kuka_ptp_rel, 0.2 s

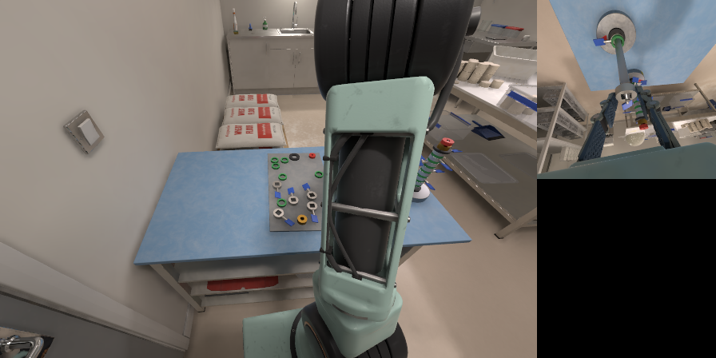R joints -13 19 -49 109 -20 36 62, 441 -362 270, 10 -57 -81, 98 18 -1, 41. Torso joints 341. Base. Camera 0 123 680, 70 -10 -71, -15 -99 0

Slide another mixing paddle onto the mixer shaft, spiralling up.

PTP_REL {A1 0.66, A2 1.63, A3 0.41, A4 1.30, A5 0.52, A6 -2.56, A7 0.54}
GRIP(31.0)
